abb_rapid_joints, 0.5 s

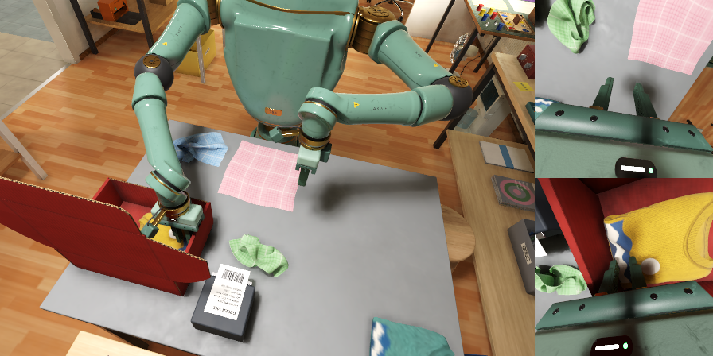R joints 88 10 -102 45 113 -76 56, 652 -116 67, 14 8 -99, 1 -100 -8, 20. L joints 98 38 -90 109 124 -108 15, 461 147 202, 1 -1 -100, -100 1 -1, 36. Torso joints 307. Base. Camera 951 135 784, -61 -10 -79, -24 97 6
T_ROB_R: MoveAbsJ [88.4,10.2,-101.5,44.7,112.7,-75.8,56.4], vmax, fine, tool0;
T_ROB_R: g_MoveTo 19.6;
T_ROB_L: MoveAbsJ [98.4,37.9,-90.4,108.7,124.2,-108.3,14.9], vmax, fine, tool0;
T_ROB_L: g_MoveTo 36.3;
Set_torso [307.1];
Set_base [0.0,0.0,0.0];

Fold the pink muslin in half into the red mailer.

T_ROB_R: MoveAbsJ [97.3,13.8,-103.3,52.2,120.4,-87.9,63.5], vmax, fine, tool0;
T_ROB_R: g_MoveTo 40.4;
